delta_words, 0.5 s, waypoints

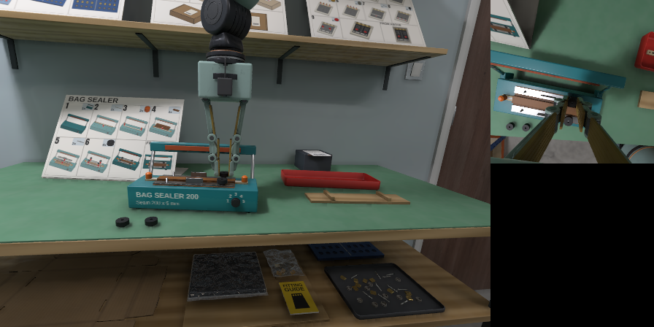R -48 141 570, 0 100 0, 100 0 6, 22. Base. Camera 237, 1 23 97, 100 -4 0

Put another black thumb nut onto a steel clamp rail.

R down 1 cw 46 close 6 B500500500
